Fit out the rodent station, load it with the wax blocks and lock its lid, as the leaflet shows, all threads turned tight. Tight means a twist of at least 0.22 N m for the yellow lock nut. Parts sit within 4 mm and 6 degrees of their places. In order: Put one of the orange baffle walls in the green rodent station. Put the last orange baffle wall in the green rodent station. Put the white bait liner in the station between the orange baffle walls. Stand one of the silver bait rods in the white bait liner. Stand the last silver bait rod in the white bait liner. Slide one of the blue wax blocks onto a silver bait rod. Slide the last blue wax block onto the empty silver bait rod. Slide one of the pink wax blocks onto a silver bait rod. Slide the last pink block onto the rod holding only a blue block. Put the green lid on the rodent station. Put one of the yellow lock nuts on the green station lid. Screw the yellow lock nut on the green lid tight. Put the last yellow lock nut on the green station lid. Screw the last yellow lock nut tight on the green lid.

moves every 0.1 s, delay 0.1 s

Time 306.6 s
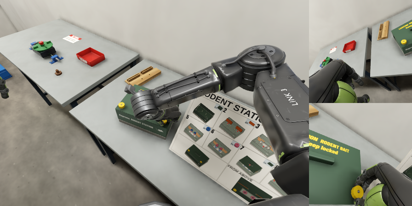C549 R512621335500600500580500560016t511531624i524563625m506559624r490541558l479541553e565549326 L402567316500600500485500401011t515471624i515435626m506456574r490460566l479461559e369540226

R501498503500512500500t508507499i498494499m501503501l500501498
Rt506505499i499495499m501504501r500501499l500501499
Rt506507498i499494498m501500500
Rt505508498i499495498m500499499
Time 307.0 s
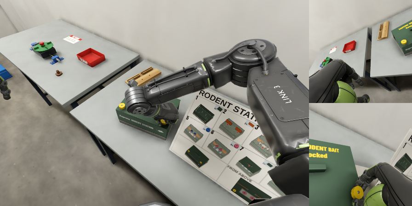C549 R512623335500600500590500545020t513528624i523564626m506563625r490542556l478542551e559546326 L402568316500600500485500401011t515471624i515435626m506456574r490460566l479461559e369541226

R501499502t502503500i500499500m500499500
R501499502501497500500t500499500i500502500m500501500
R501497502500488500500t500497500i500504500m500504500
R501496502500477500500t500496500i500506500m500506500
R501497500500464500500t501494500i500507500m500508500r500500503l500500502
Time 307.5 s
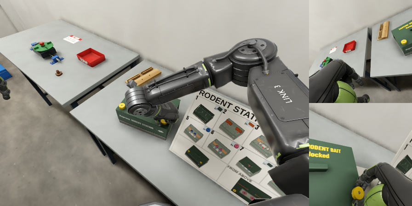C549 R512623335500600500586500551024t513526624i523565626m506564625r490542556l478542551e560546326 L402568316500600500485500401011t515471624i515435626m506456574r490460566l479461559e369541225

R501498499500454500500t502496500r500499504l501498505e522484496
R501499499500450500500t502498500i500502500r500498507l500499503
R501499499500450500500t501500500r500499505l501498505e535483492
R501498499500449500500t500501500r500500504
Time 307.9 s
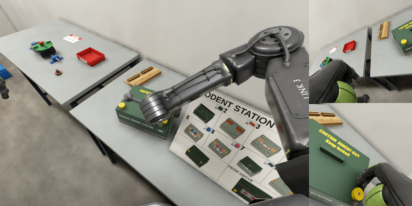C549 R512621336500600500540500591036t515521624i523572626m507572625r490541561l478540555e569538325 L402567316500600500485500401011t515471624i515435626m506456574r490460566l479461559e369541225

R501499499500449500500t500501500r500500502e547495485
R501501499499449500500r500500502l500500502e551506481
R501500499500449500500e547505479
R501501500500449500500
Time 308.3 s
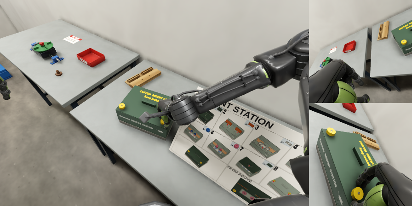C549 R511622335500600499467501594035t515522624i523572626m507572625r490540565l479539559e588537319 L402569316500600500485500401011t515471624i515435626m506456574r490460566l479461559e369541225

R501502500500453501500e510479490
R500500501500471501500
R500499501500490501500
hold
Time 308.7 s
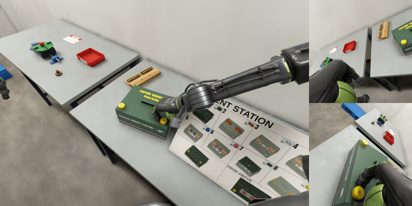C549 R511622335500600500418500557035t515522624i523572626m507572625r490540566l479539559e595531314 L402568316500600500485500401011t515471624i515435626m506456574r490460566l479461559e368541225

hold
R501499499500501500500t500505500i500494500m500495501
R500499499500502500500m500491501e503507500
R500499499500503500500t500505500i500494500m500495500e506511499
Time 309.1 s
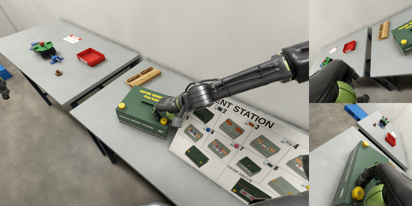C549 R511622335499600499417500556033t515523624i523571626m507571625r490540566l479539559e595531314 L402568316500600500485500401011t515471624i515435626m506456574r490460566l479461559e369541225

R501499499500506500500t500501500m500498500e506513499
R501499499500512500500t501514496i499493498m499495497r500500499l500500499e507521499
R501500500500520500500t504532488i498485495m499486494r500500497l500500497
R502500500500533500500t506545476i497479490m499479489l501500497
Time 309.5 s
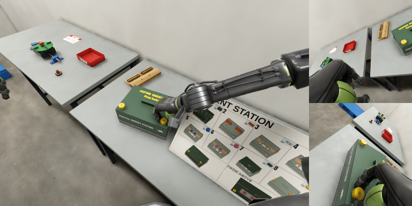C549 R511622335500600499423500564022t515527624i523564625m506565625r490540566l479539559e598537313 L402568316500600500485500401011t515471624i515435626m506456574r490460566l479461559e369541225

R502499501500544500500i497479491r500500497
R502499501501550500500t506543477i497477490m499478489r500500497l501501498e469519518
R502499501501551500500t505541479i498479491m498479490l500500498e460513520
R503499501501552500500t504537482i498481492m498481491r500500497l500500498e455510519
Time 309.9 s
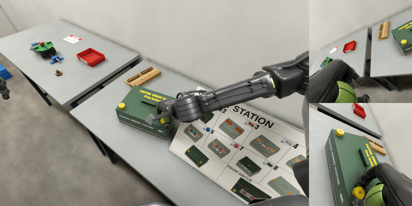C549 R511623335499600499471501596018t515530624i522562625m507563624r490540562l479540556e591546318 L402568316500600500485500401011t515471624i515435626m506456574r490460566l479461559e369541226

R503499501500552500500t503533486i498485495m500485494r500500497l500500498e454509515 Le500499500
R503499501500552499500t503527490i498488496m500488496l500501498
R503499500500551499500t502523492i499489497m501491497r500501497l500501498e458509508
R503499500500551500500t502519494i499492498m500492497l500501498e460491507
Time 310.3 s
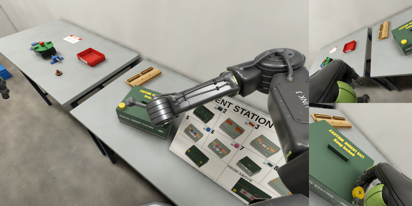C549 R511623336499600500545501589018t514529624i523562625m506563625r491540559l479540553e573552324 L402568316500600500485500401011t515471624i515435626m506456574r490460566l479461559e369541226

R503499500500548500500t502515495i499493498m500494497e462478506
R503499499500531499500t502513496i499495498m500495498r499501499l500501499e475481502
R503499499500512500500
R503499500500502500500t503517496i498493498m500493498r499502499
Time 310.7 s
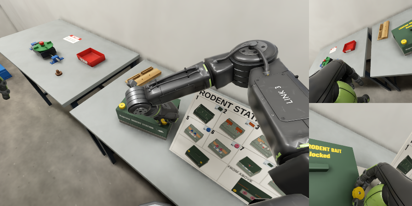C549 R512623335500600500589500546019t514528624i524562625m506563625r490541557l478541551e560547326 L402568316500600500485500401011t515471624i515435626m506456574r490460566l479461559e369541225

Rt504525491i498489496m500489495
Rt503522493i498490497m500491496r500501500
R502499500500499500500t501508498i500497499m500497499r500499500
R502498500500496500500t500499500i500502500m500502500
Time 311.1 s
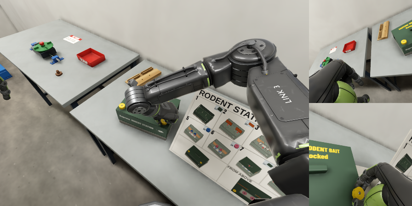C549 R512623335500600500590500544019t514528624i524562625m506563624r490543556l478542551e559546326 L402568316500600500485500401011t515471624i515435626m506456574r490460566l479461559e369541225

R502497500500488500500t500497500i500504500m500504500
R501496500500478500500t500495500i500506500m500506500
R501496499500465500500t500495500i500507501m500507501r500499502l500498504
R501498499500454500500r500499506l500499503e522484496
